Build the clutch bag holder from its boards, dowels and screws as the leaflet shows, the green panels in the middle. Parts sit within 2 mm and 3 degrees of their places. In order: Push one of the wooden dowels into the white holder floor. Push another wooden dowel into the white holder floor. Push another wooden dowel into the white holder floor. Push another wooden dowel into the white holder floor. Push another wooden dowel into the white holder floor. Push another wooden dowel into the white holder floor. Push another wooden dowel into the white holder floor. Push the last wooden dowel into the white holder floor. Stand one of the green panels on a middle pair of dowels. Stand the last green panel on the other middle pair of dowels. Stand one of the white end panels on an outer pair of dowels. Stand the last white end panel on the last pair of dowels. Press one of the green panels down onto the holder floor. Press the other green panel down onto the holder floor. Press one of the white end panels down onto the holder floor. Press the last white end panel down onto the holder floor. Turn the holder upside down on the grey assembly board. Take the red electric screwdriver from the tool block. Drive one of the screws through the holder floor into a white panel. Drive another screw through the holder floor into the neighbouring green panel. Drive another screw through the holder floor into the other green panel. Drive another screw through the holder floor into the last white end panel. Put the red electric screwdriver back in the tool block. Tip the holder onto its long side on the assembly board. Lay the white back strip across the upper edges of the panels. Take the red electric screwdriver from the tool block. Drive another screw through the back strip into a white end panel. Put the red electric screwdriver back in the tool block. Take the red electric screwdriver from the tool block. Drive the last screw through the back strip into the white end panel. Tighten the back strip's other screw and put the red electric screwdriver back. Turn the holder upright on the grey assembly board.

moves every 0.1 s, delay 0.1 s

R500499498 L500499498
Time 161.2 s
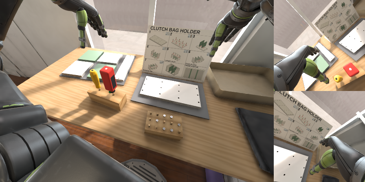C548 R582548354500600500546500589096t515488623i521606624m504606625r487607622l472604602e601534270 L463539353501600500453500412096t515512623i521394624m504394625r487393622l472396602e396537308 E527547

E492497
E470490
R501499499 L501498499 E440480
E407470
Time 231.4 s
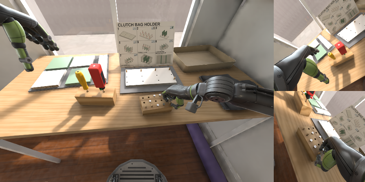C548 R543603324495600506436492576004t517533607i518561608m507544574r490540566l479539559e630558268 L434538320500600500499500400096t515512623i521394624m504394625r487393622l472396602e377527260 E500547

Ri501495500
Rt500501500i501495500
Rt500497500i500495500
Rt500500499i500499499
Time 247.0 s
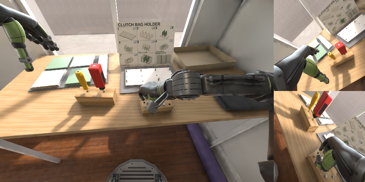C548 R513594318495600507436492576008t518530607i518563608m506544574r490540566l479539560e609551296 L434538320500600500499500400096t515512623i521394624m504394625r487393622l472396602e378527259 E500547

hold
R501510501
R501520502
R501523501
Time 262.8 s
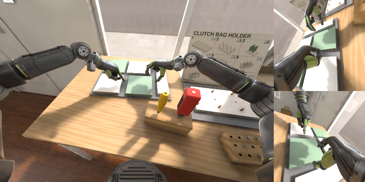C548 R525594365463593503429470564056t515512625i524582625m506582625r490540567l478539560e611566292 L470598360499600500409499458000t533422595i528394624m505460564r490463559l478463555e398549296 E500547

R493504502 L506503501
R488508504 L510507503
R485511506 L512511503
R485512506 L512512502e509503507
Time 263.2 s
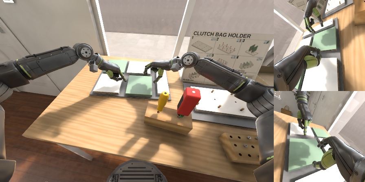C548 R522596366463593503429470564056t515512625i524582625m506582625r490540567l478539560e608567294 L472599361499600500409499458000t533422595i528394624m505460564r490463559l478463555e399550298 E500547

R490512502 L508511501e507501505
R497511500e498505500 L503508500
Re499501500 L501505498
R500502499 Li501496497
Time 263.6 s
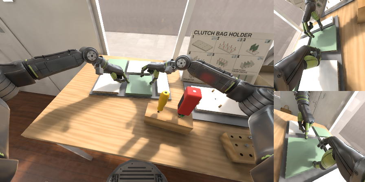C548 R518602368463593503429470564055t516512624i524582625m506582625r490540567l478539560e605569296 L476604362499600500409499457000t533422595i528394624m505460564r490463559l478463555e402550300 E500547

Rt499499500 Li501496497
Li502496496
R501501499t499498500 L499500500
R509497499 L493497501i502497496
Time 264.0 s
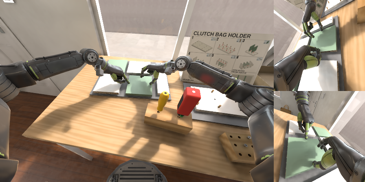C548 R518602368463593503429470564055t516512624i524582625m506582625r490540567l478539560e605569297 L476605362500600500410500457000t533422595i528392623m505460564r490463559l478463555e402550300 E500547

R516493498 L487493503i501498497
R514496497501500501500t499498500 L488495502i499500500
R507502497t499500500 L493501499i499503502
R503509499t500501500 L498506499
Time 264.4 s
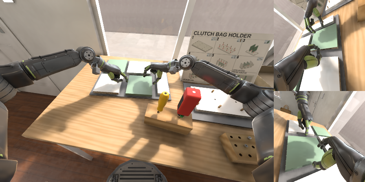C548 R523601367463593503429469564057t515511624i524582625m506582625r490540567l478539560e608570294 L472604363499600500409499458000t533422595i529389620m505460564r490463559l478463555e400551298 E500547

R499511500 L500506500i500501501
R494507500 L503503499i500499500
R490501500 L504500498
R489498500 L504499498i500499500
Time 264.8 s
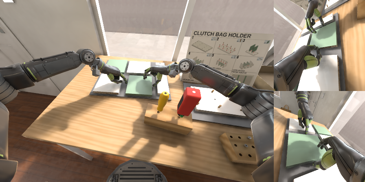C548 R522605367463593503429469564056t514511624i524582625m506582625r490540567l478539560e607571294 L472606363499600500409499458000t533422595i529391621m505460564r490463559l478463555e400552299 E500547

R490498499t501501500 L503499499
Rt503504500
Rt505506500 L502500499500501500500i502495499
Rt505508501 Li502494498
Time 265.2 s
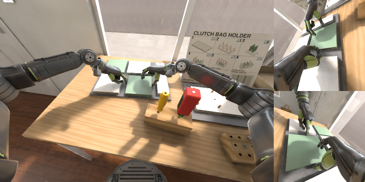C548 R519605368463593503429470564061t511506624i524582625m506582625r490540567l478539560e606571295 L473606363499600500410500457000t533422595i527395623m505460564r490463559l478463555e401552299 E500547

R497499499t506509501
Rt507510501 L501500498i503493498
R497497499t507511500 Li503492497
R497495499t508512500 L500500498
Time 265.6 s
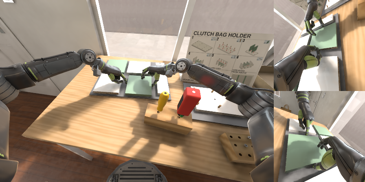C548 R520605368463593503429470564061t512506624i524582625m506582625r490540567l478539560e605571295 L472606363499600500409500458000t533422595i527394623m505460564r490463559l478463555e400552299 E500547

R496492499500500500500t508513500 Li503493497
R496488499t507513500 Li504491496
R495483499500501499500t507514499e498486505 Li504490496
R494479499500501498500t507514499e497483506 Li505489496
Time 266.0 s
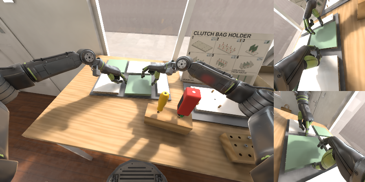C548 R519601368465594503429471564059t514508624i524582625m506582625r490540567l478539560e605568296 L472606363499600500410500457000t533422595i527395623m505460564r490463559l478463555e400552298 E500547

R491476499500500498500t507514499 L503500498
R489475499500500498500t507513499 Li505488495
R487473499500500498500t507513499 Li505486494
R486474499500500498500 L504501498
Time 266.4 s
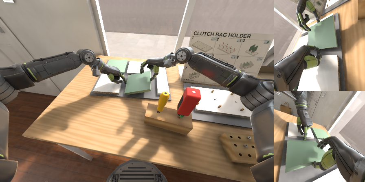C548 R517592368469595503428474564056t515511624i524582625m506582625r490540567l478539560e604563298 L471606363499600500410500457000t533422595i527395624m505460564r490463559l478463555e400552299 E500547

R485475500500500497500 Li506485493
R483476500499500497500t506512500 L505501498i506485493
R480478500499501497500 Li506485492
R478480500500501498500 L505500498i506486493
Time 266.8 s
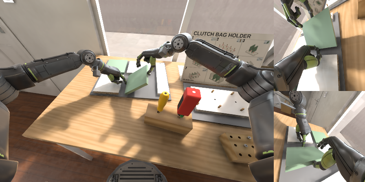C548 R511581369475597502426479564055t516512624i524582625m506582625r490540567l478539560e597555303 L471607363499600500410499457000t533422595i528393622m505460564r490463559l478463555e400552299 E500547

R478483500500500498500 L504500498i506485493
R478486500500500498500t505510500 Li506484493
R478489501500500498500t504509499 L503498498i506485493
R479492501501500498500t503507499e481488507 L502497498
